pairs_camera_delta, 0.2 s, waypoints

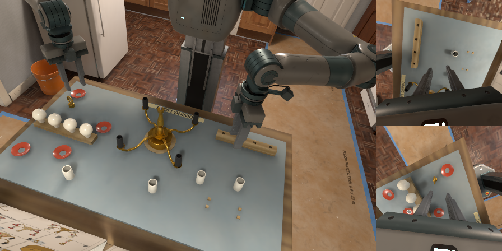R -414 -151 928, -10 67 73, 75 -43 50, 44. L 148 40 785, -11 67 73, 5 74 -67, 44. Base. Camera 757, 10 -67 -73

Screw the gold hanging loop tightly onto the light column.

R: position x=-37 y=+7 z=+29 rotation rx=+1.2 ry=-7.4 rz=-8.1 | L: position x=+0 y=+0 z=+0 rotation rx=-0.1 ry=+0.0 rz=+0.3 | base forward=+0 left=+0 turn_left=+0.0
